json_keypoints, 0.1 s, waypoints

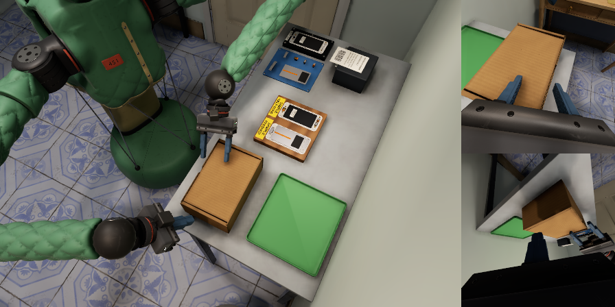R 781 -196 144, 13 70 -70, -99 16 -3, 0. L 662 -11 94, 49 -58 -65, -83 -55 -14, 63. Base. Camera 1064 -232 996, -37 26 -89, 66 75 -6
{"right": {"points": [765.2, -280.0, 227.9, 791.1, -197.4, 144.2, 771.3, -194.2, 143.6]}, "left": {"points": [603.0, 58.7, 171.4, 627.4, -34.0, 88.0, 696.2, 11.4, 99.3]}, "base": [0.0, 0.0, 0.000]}

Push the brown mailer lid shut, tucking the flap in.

{"right": {"points": [779.8, -274.7, 231.9, 797.7, -194.0, 144.4, 777.8, -192.1, 144.3]}, "left": {"points": [602.7, 58.5, 170.4, 627.7, -33.9, 87.0, 696.4, 11.4, 98.8]}, "base": [0.0, 0.1, 0.001]}
